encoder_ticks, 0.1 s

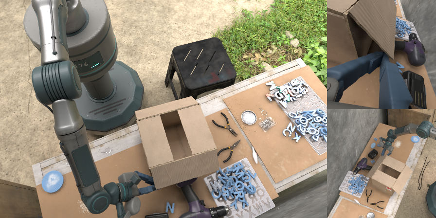R joints 9 83 54 63 67 49, 743 90 84, 10 81 -58, 99 -12 0, 0. Torso joints 85. Camera 863 62 1065, -37 16 -91, 40 92 0
2153,2989,2657,2762,2808,2602,0,85

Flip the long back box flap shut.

2153,2976,2635,2750,2824,2635,0,85
